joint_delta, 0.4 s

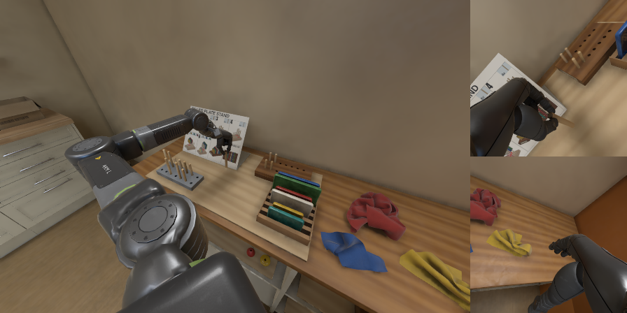R joints 111 49 -92 108 -106 79 -119, 501 -189 313, 0 0 -100, 100 0 0, 96, tips 15 -12 123, 21 106 124, 4 106 125, -13 107 122, -28 104 102. L joints 96 114 -93 102 89 -52 -1, 306 626 194, 5 1 -100, -98 -20 -5, 1, tips 15 -34 124, 18 -56 126, 7 -44 63, -10 -41 57, -22 -41 52. Torso joints 324. Base. Head 60 36. Camera 44 78 611, 40 70 -59, 86 -51 -2

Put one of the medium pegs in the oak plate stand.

L486347526447508492510499t501486496i501514495m500500500r500498499l501501500 B500500500
